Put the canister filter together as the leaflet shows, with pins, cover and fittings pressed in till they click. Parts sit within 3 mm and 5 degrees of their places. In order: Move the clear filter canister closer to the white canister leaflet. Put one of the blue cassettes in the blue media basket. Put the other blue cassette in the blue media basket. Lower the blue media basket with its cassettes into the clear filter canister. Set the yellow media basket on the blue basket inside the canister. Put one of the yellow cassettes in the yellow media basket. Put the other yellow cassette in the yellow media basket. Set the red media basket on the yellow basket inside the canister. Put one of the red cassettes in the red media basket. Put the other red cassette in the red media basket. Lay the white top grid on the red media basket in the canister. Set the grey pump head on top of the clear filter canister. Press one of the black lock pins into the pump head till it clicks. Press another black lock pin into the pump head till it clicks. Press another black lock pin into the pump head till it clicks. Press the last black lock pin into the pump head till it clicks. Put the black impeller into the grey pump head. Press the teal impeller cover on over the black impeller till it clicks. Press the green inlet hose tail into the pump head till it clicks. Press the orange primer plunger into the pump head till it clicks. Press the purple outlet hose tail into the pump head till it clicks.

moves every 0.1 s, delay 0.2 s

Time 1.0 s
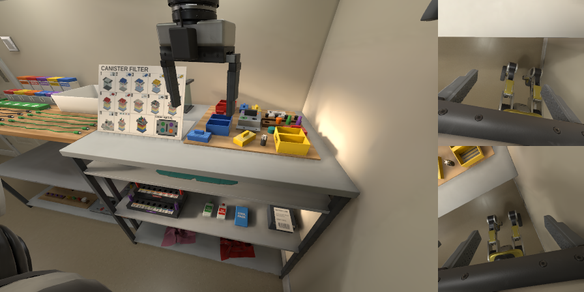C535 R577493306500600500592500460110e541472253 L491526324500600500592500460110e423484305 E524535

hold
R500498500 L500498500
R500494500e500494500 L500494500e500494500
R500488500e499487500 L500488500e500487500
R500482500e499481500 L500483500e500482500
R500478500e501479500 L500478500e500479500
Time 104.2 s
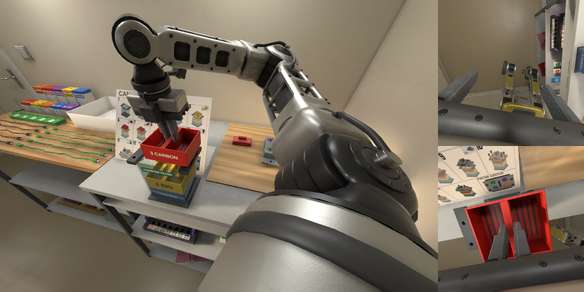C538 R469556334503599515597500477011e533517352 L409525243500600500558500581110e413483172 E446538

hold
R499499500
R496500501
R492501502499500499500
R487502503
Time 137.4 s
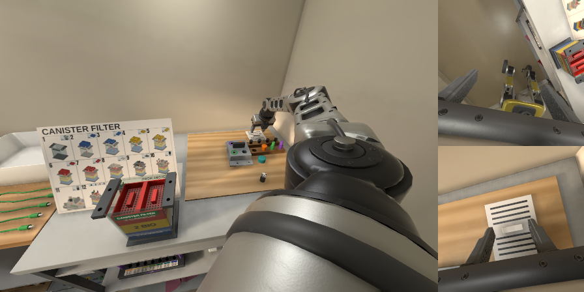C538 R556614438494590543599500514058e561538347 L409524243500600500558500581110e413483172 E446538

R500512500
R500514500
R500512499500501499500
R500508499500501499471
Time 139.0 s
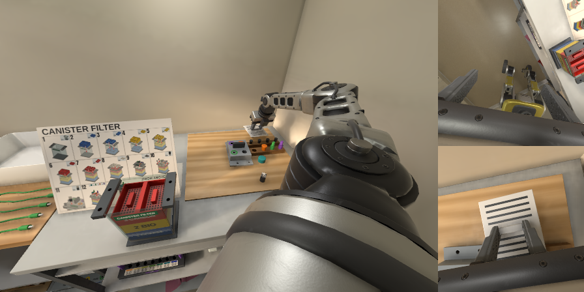C538 R547600426488590542596500529039e576534339 L409524243500600500558500581110e413483172 E446538

R468472458500483500500
R466475456499483500500
R465478455499483500500
R464480455499483500500
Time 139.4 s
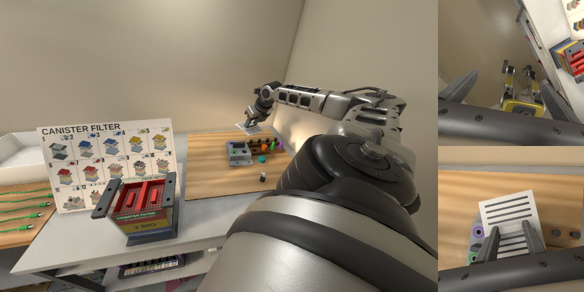C538 R535589410479590539587500549039e587536329 L409524243500600500558500581110e413483172 E446538

R464482454499482500500e506503492
R463484453499482500500e504503495
R462485454499483500500e501501499
R462487454499483500500e496500504
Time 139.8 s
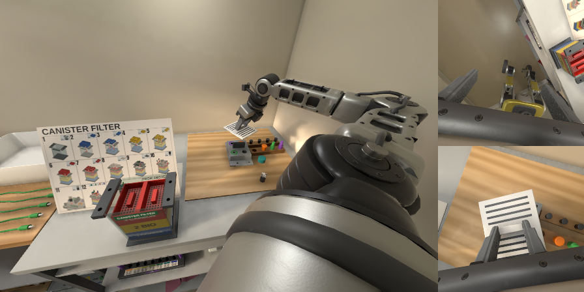C538 R519580390470590533572499569039e590537324 L409524243500600500558500581110e413483172 E446538

R460488454499483500500e495499507
R460490454499483500500e490498512
R460491454499483500500
R460492455499483500500
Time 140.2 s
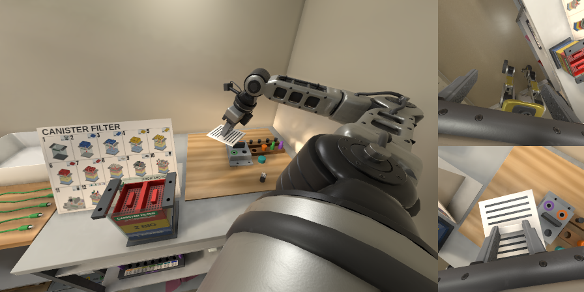C538 R503575370463590524553499585039e588537327 L409524243500600500558500581110e413483172 E446538

R459494456499483500500
R459495456499483500500
R459497456499483501500
R458498457500484501500
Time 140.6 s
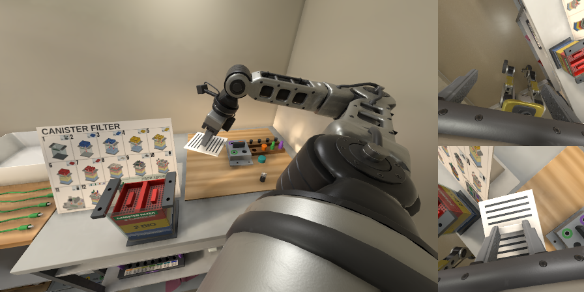C538 R485572350459590513529500596039e578533337 L409524243500600500558500581110e413483172 E446538

R458499458500484500500
R458501458500483500500e451488523
R457503458500484501500
R458504460500485501500
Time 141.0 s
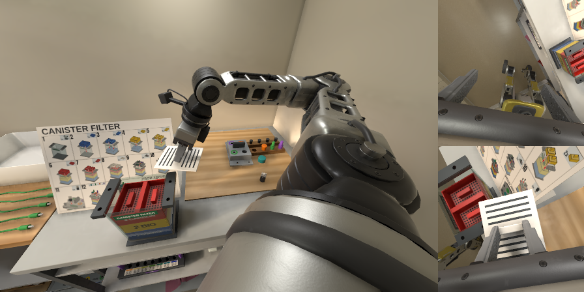C538 R466572331457590502504500600039e559529348 L409524243500600500558500581110e413483172 E446538

R463506465499487500500
R469508471499491500500
R479508480500495501500
R488507489
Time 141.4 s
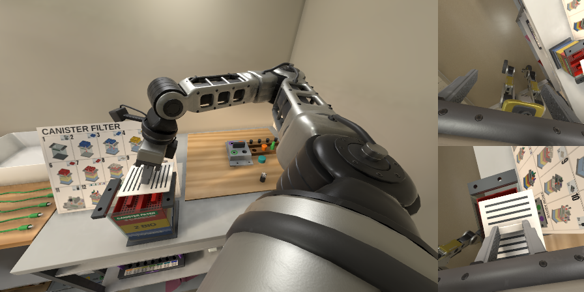C538 R449575314457590493484500599039e537527353 L409524243500600500558500581110e413483172 E446538

R495504496
hold
hold
hold
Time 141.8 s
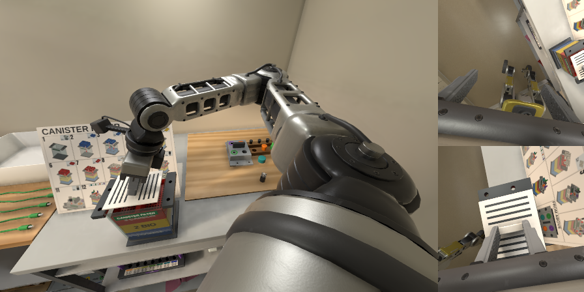C538 R446576312457590493484500599039e532527354 L409524243500600500558500581110e413483172 E446538

hold
hold
R501499501
hold
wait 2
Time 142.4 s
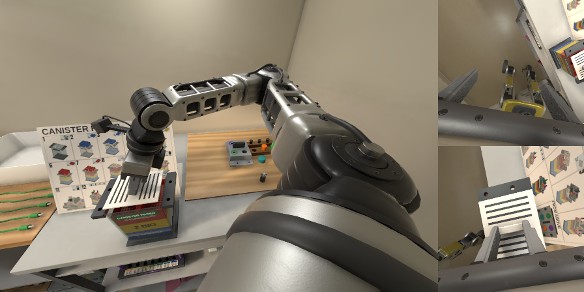C538 R447576312457590493484500599039e532527353 L409524243500600500558500581110e413483172 E446538

R500501500
R500504499e500497500
R500508499
R500510500
R500512500
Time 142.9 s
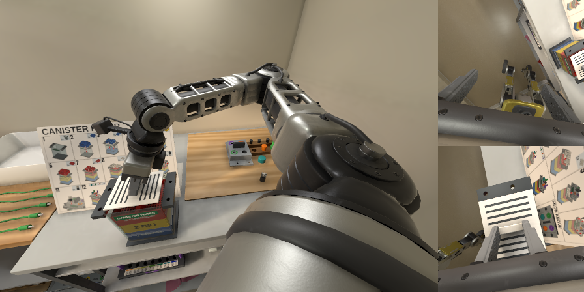C538 R447578312457590493484500599039e532527353 L409524243500600500558500581110e413483172 E446538

R500513500
R500511500
R500509500
R500505500
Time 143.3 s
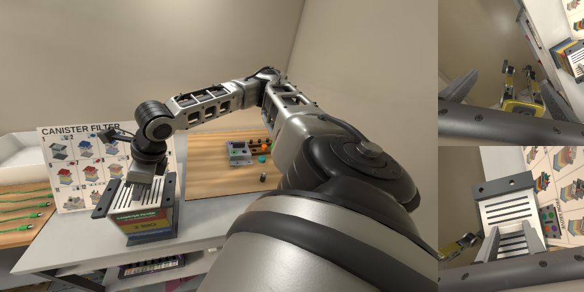C538 R447583312457590493484500599039e532529354 L409524243500600500558500581110e413483172 E446538

hold
hold
R500500500499500500511
hold
hold
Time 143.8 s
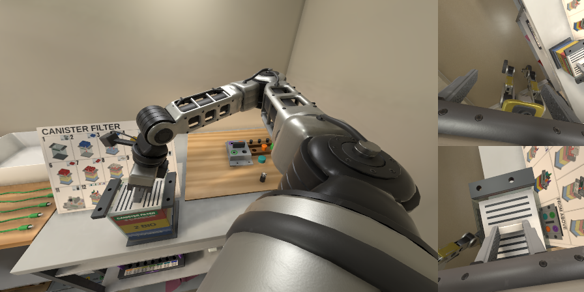C538 R447584312457590493484500599039e532530354 L409524243500600500558500581110e413483172 E446538

hold
R500497500
R500491500
R503482503500500499500
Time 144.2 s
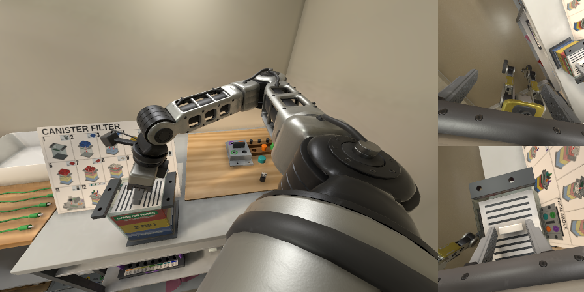C538 R447584312457590492484500599050e532530354 L409524243500600500558500581110e413483172 E446538

R508474507
R517472517501500498500
R529474529501501495500
R537481538501501494483
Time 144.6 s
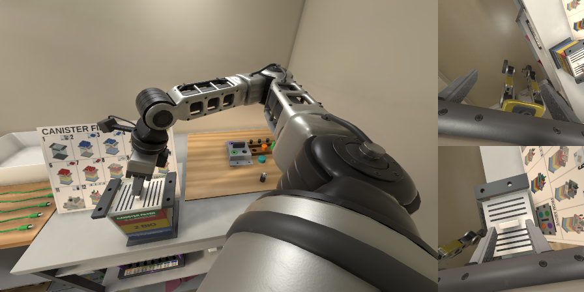C538 R451574316458591493484500599050e538527353 L409524243500600500558500581110e413483172 E446538

R541490542501501494500
R542497544501501493500
R541502545501501493500
R541507545501501492500
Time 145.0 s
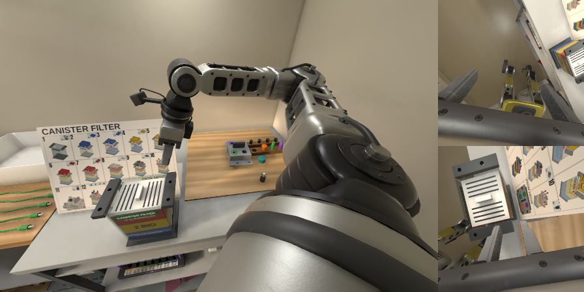C538 R468568334467594495485500599033e556528349 L409524243500600500558500581110e413483172 E446538

R541511545501501492500
R540514544501501493500
R539516544501501493500
R539518544501501493500
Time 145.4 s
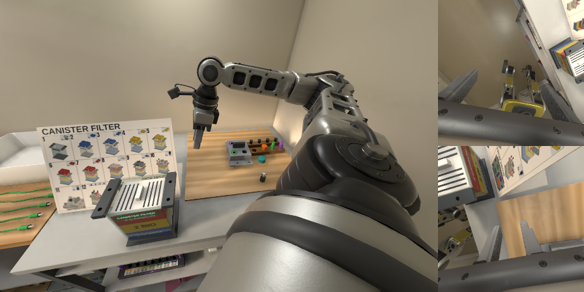C538 R486572354477597496487501599033e569531343 L409524243500600500558500581110e413483172 E446538

R539519543502501493500
R539521542502502493500
R538522542501502493500
R536524542501501493500
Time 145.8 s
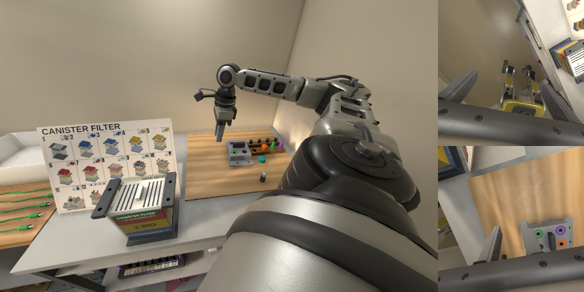C538 R503581373487599498488501599033e574532340 L409524243500600500558500581110e413483172 E446538

R535526542502501493500
R532527537502501494500
R527527531501500495500
R519524522501500496500
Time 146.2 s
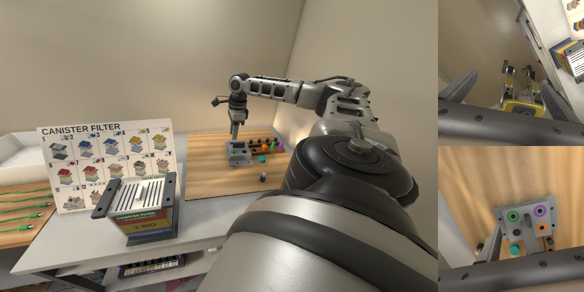C538 R519592390497600499490501600033e573533341 L409524243500600500558500581110e413483172 E446538

R510518512
R503511505
hold
R499501500
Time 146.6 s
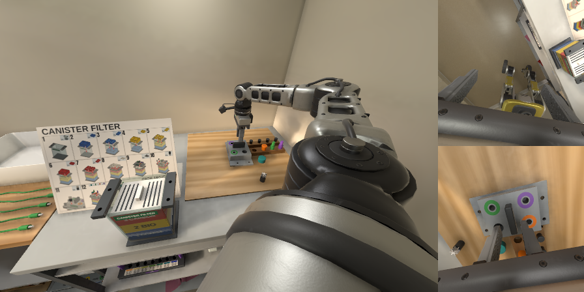C538 R525600397500600500490500600033e570533343 L409524243500600500558500581110e413483172 E446538

R500500500
hold
R500502500
R500506500
R499512499
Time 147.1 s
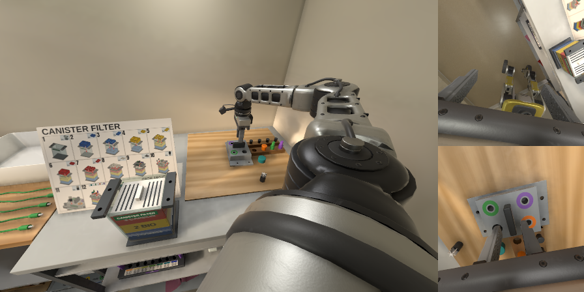C538 R524601397500600500490500600033e570533343 L409524243500600500558500581110e413483172 E446538

R499518499
R500519500
R500514500500501500500
R500508500500501500467
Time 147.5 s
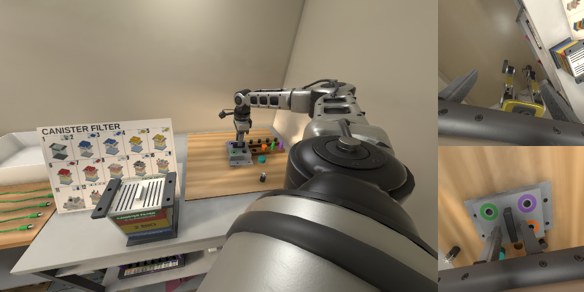C538 R524608397500600500490500600033e569534343 L409524243500600500558500581110e413483172 E446538

hold
hold
hold
R500497500
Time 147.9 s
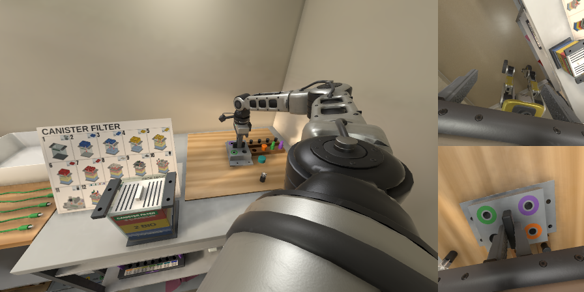C538 R524610397500600500491500600014e568534344 L409524243500600500558500581110e413483172 E446538

R500491500
R497479498500502500500
R493467494500505500500
R485457488500510500500
R476455480500516500500
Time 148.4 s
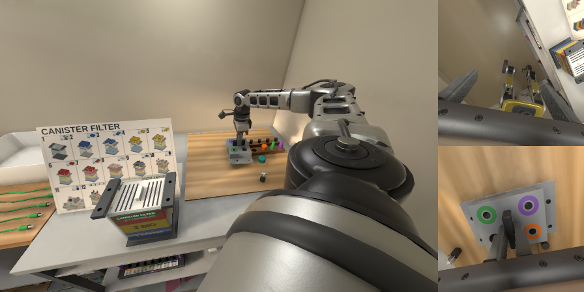C538 R523602395500600500495500600014e570534343 L409524243500600500558500581110e413483172 E446538

R469458474500520500500
R466462470500521501500
R464466467500521501500
R463469465500522500500
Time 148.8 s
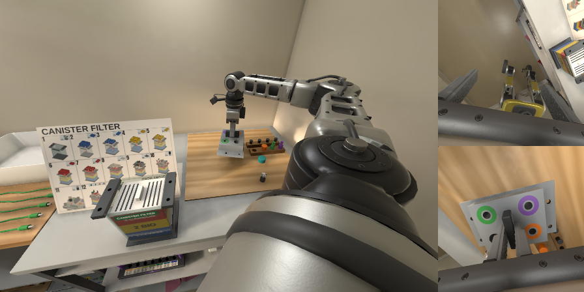C538 R511584385500600500523500597014e569532343 L409524243500600500558500581110e413483172 E446538

R462471463500522500500
R462474462500521500500
R462477461500521501500e475493510
R462479459500522501500e472491510
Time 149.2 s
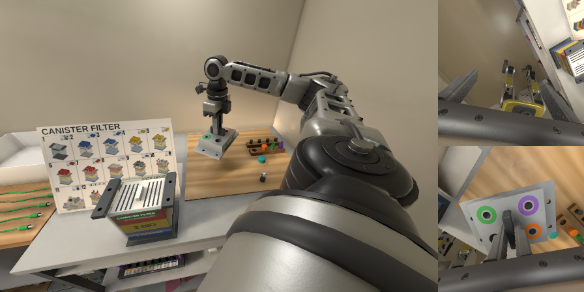C538 R495572369501600500553500585014e562532347 L409524243500600500558500581110e413483172 E446538

R463481457500522500500e471491510
R465483456500522500500
R466485455500522500500
R468488453500522501500
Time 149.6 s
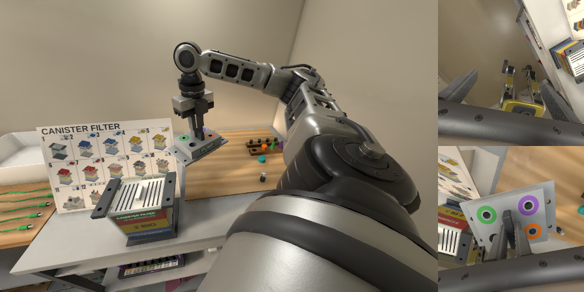C538 R479564350500600500578500562014e548528351 L409524243500600500558500581110e413483172 E446538

R469492451499522501500
R471495450499522500500
R474499452500519500500
R479503457500515501500e466492497
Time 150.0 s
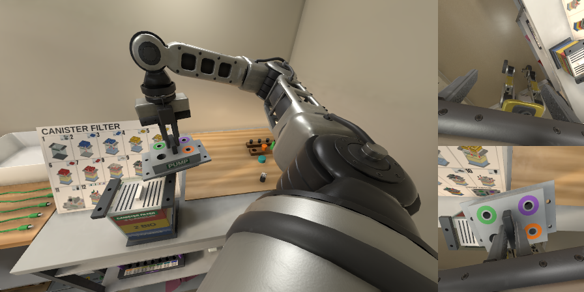C538 R465561329500600500594500533014e530524353 L409524243500600500558500581110e413483172 E446538

R486506468500511501500e476495497
R492507482500506500500e485499498
R496506492e493500499
R499503498
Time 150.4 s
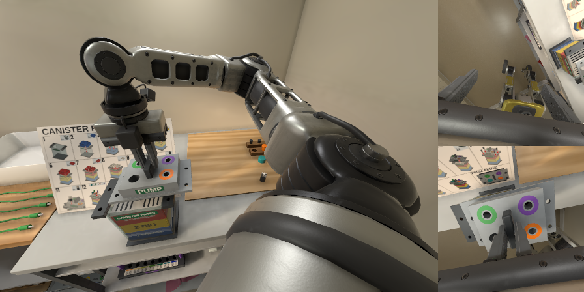C538 R458564315500600500599500517014e519523352 L409524243500600500558500581110e413483172 E446538

hold
hold
R500498500
R500495500
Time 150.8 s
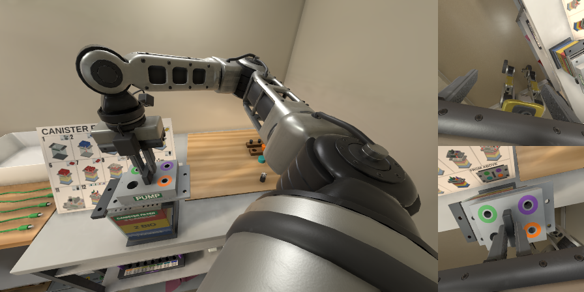C538 R458565314500600500599500517014e518523352 L409524243500600500558500581110e413483172 E446538

R500491500
R500489500
R500490500
R500495499
R500501499501501500500
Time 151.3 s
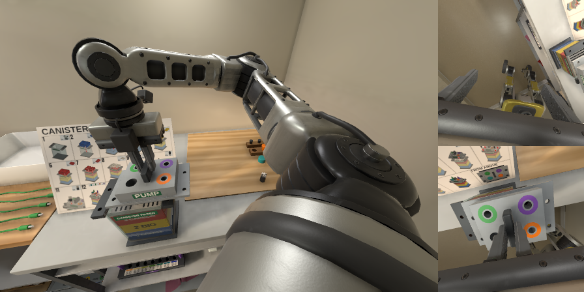C538 R458562314500600500599500517014e518521352 L409524243500600500558500581110e413483172 E446538

R500504500
R500502500
hold
hold
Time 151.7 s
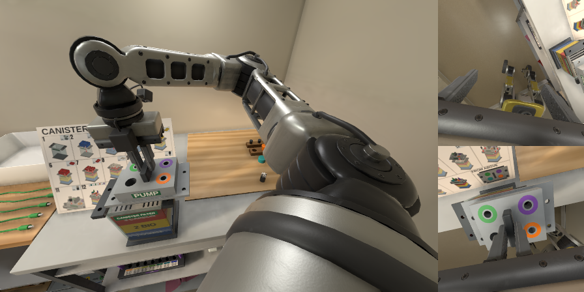C538 R458563314500600501599500516014e518522352 L409524243500600500558500581110e413483172 E446538

R496499499
R491500498
R483500497
R478500496500499500500
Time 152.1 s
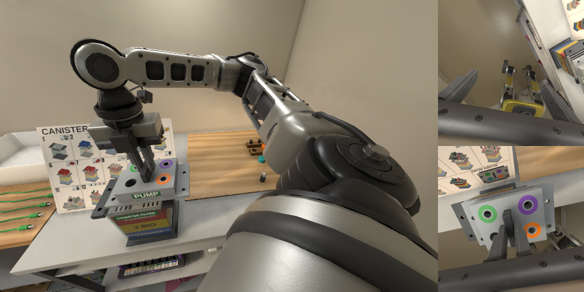C538 R456564314500600501599500516014e516522351 L409524243500600500558500581110e413483172 E446538

R480500496
R486501497
R493504498
R498507499
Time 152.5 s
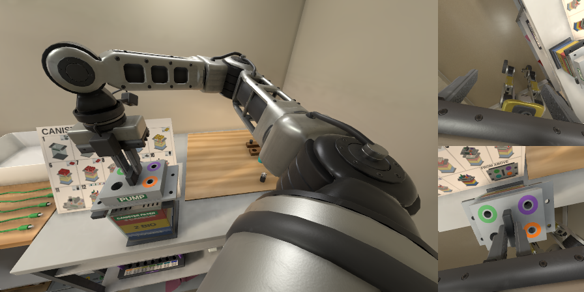C538 R448565312500600501599500517014e508522349 L409524243500600500558500581110e413483172 E446538

R500508500
R501506500
R501503500
hold
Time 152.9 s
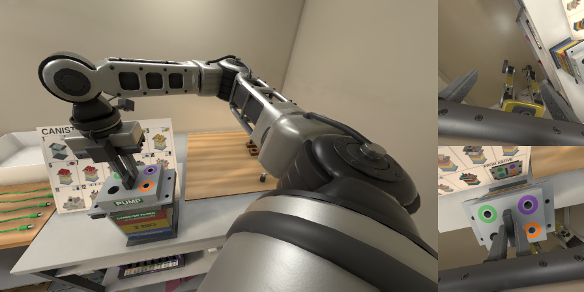C538 R447568312500600501599500517014e508524349 L409524243500600500558500581110e413483172 E446538

hold
hold
R500501500500500500512
hold
hold
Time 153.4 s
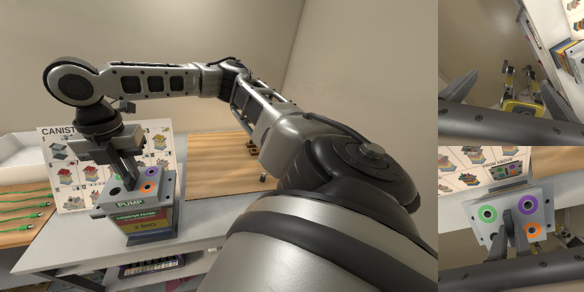C538 R447569312500600501599500517026e508524350 L409524243500600500558500581110e413483172 E446538

hold
R500496500
R500490500
R502483502
R506478507500499500500
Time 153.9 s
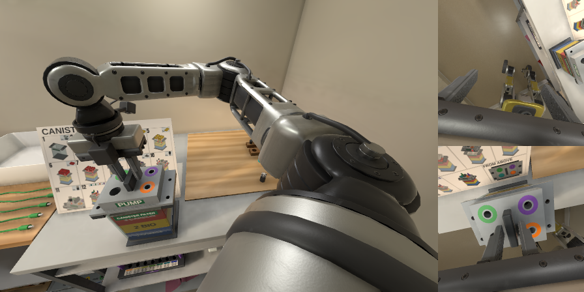C538 R447568312500600501599500517026e508523349 L409524243500600500558500581110e413483172 E446538

R514481518500498500500
R526490531500495500500
R534499540499493500510e547505509
R538507544499491499500e553509507
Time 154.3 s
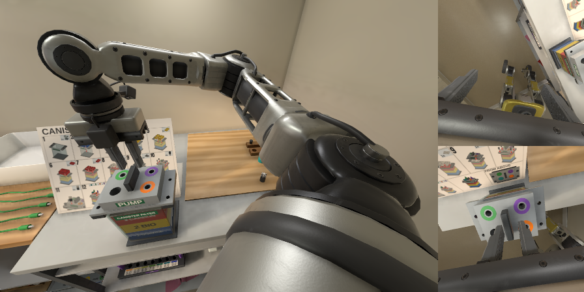C538 R452560318499600501598500519026e517522352 L409524243500600500558500581110e413483172 E446538

R540512544500490499500e554512503
R540515544501490500500e551511498
R539516544500491500500
R540517543500491500500
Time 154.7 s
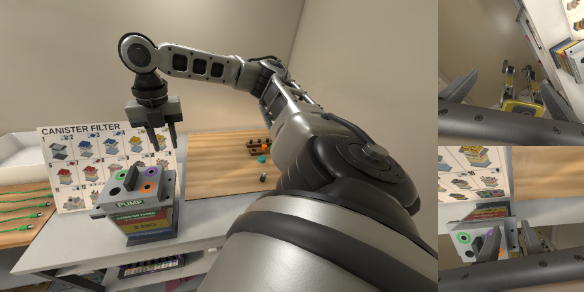C538 R469563337500600500594500533036e540526353 L409524243500600500558500581110e413483172 E446538

R540518542500490499500
R540518542501490499500
R540519542501490500500
R540520541500490500500
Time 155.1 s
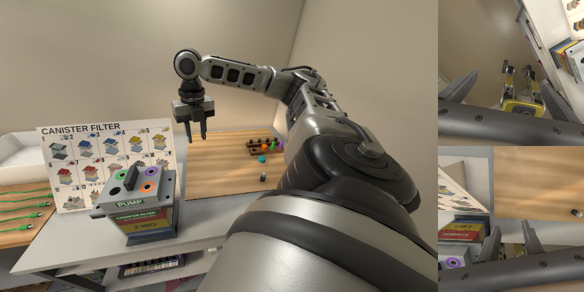C538 R486571356500600500589500546036e559531348 L409524243500600500558500581110e413483172 E446538

R540520541500490500500
R540521541500490500500
R540522541500490499500
R540522540501490499500
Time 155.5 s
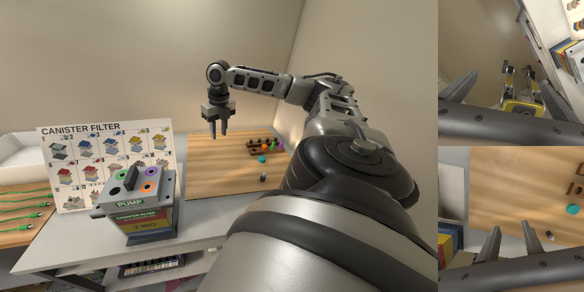C538 R504580375499600499581501559036e570532343 L409524243500600500558500581110e413483172 E446538

R540523540501490500500
R540524540500490500500
R539525539500489500500
R538527538501489500500
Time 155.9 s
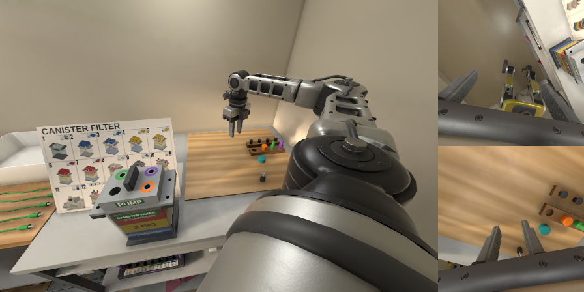C538 R522590393500600499572501570036e572533341 L409524243500600500558500581110e413483172 E446538

R535528535501491500500
R529527531501493500500
R520524522501495500500
R510519512
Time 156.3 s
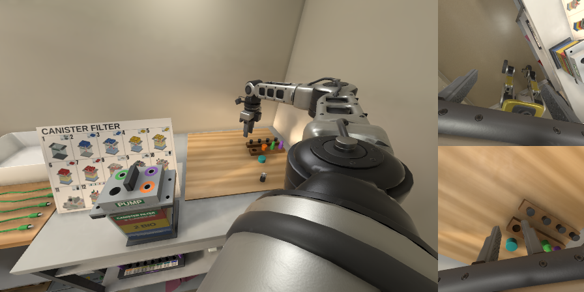C538 R539602409500600499561501579036e566535345 L409524243500600500558500581110e413483172 E446538

R503512505500499500500e492500505
R500505502
hold
hold
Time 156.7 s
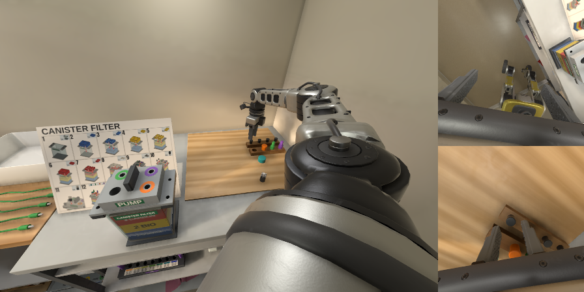C538 R544609414500600499558501582036e562536347 L409524243500600500558500581110e413483172 E446538

hold
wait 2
R499500499
hold
hold
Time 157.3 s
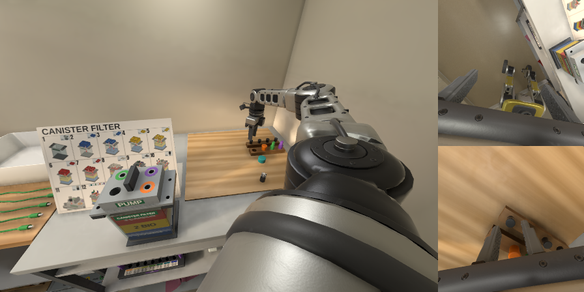C538 R543609414500600499558500582036e562536347 L409524243500600500558500581110e413483172 E446538

hold
R500504500
R500508500
R500513500
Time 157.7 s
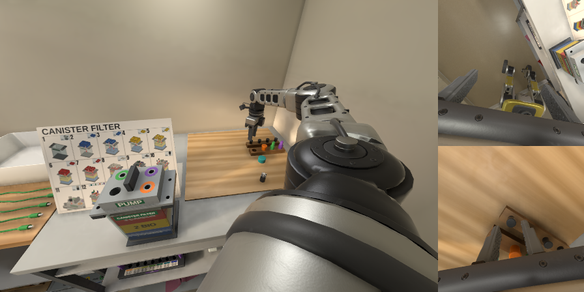C538 R543610414500600500558500581036e562536347 L409524243500600500558500581110e413483172 E446538

R500517500
R500515500
R500509500500500499472
R500504500
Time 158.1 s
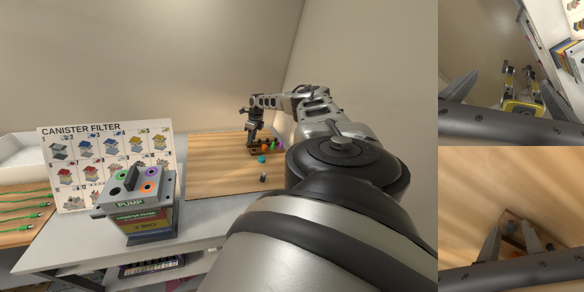C538 R543616414500600499558501582036e560538348 L409524243500600500558500581110e413483172 E446538

hold
hold
R500500500
R500495500
R500487500
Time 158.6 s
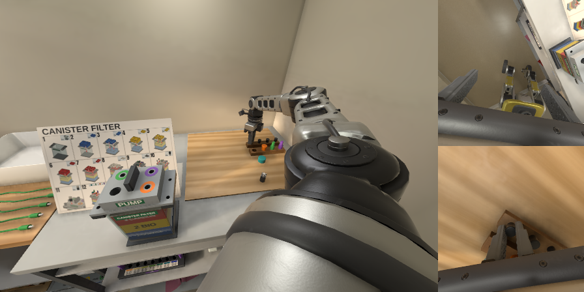C538 R543617414501600499558500581017e559538348 L409524243500600500558500581110e413483172 E446538

R498475499
R492466496500499501500
R480465488500497501500
R467469479500495500500
